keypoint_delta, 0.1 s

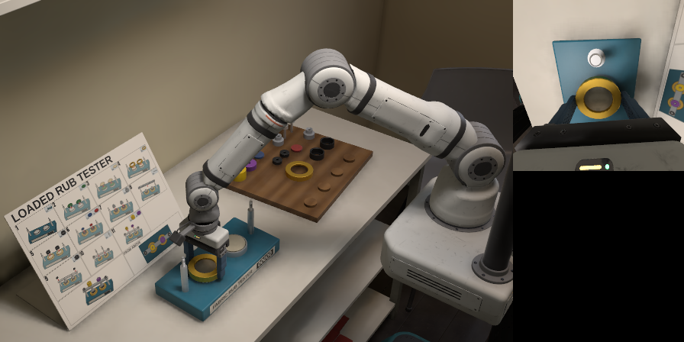R -113 1139 1194, 0 100 0, -84 -1 54, 81. Base. Camera 1203, 0 58 81, 100 -1 0

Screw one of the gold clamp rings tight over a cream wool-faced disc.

R501499499511501490488501510 B500500500
